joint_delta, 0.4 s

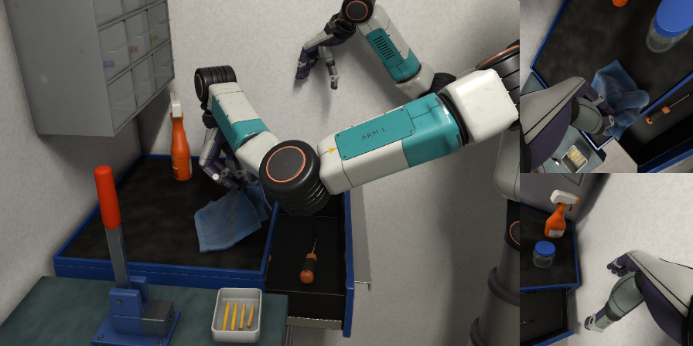R joints 57 0 -33 99 11 -115 36, 565 9 414, 0 0 -100, 100 0 0, 93, tips 15 -10 122, 21 103 119, 4 105 123, -13 105 119, -28 101 98. L joints 52 42 -36 80 55 -114 51, 507 322 262, -59 -28 -76, -61 -47 64, 0, tips 16 -39 123, 21 -53 121, 4 -51 124, -12 -48 119, -28 -50 106. Torso joints 488. Camera -232 933 765, 66 -60 -45, -68 -73 -2

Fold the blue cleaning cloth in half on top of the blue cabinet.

R500500500499500501500500 L465579455631579563572500t502479491i499510496m501507497r500499500l500500500
